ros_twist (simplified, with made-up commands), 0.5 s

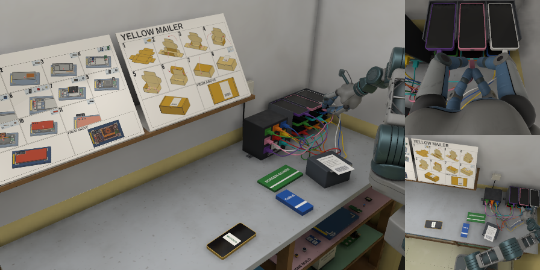R -315 -598 154, -2 -71 -71, -69 52 -50, 16, tips 0 -26 157, 26 0 157, 0 9 156, -9 0 156. Base. Camera 1098 218 854, -57 -67 -47, -76 66 -1

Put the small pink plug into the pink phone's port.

twist: {linear: {x: 0.002, y: -0.014, z: -0.005}, angular: {x: 0.00, y: 0.11, z: -0.05}}
gripper: {position: 0.001}
thumb: {thumb_x: 0.000, thumb_y: 0.000, thumb_z: 0.000}
index: {index_x: 0.000, index_y: 0.000, index_z: 0.000}
middle: {middle_x: 0.000, middle_y: 0.000, middle_z: 0.000}
ring: {ring_x: 0.000, ring_y: 0.000, ring_z: 0.000}
cmd_vel: {linear: {x: 0.000, y: 0.000}, angular: {z: 0.000}}
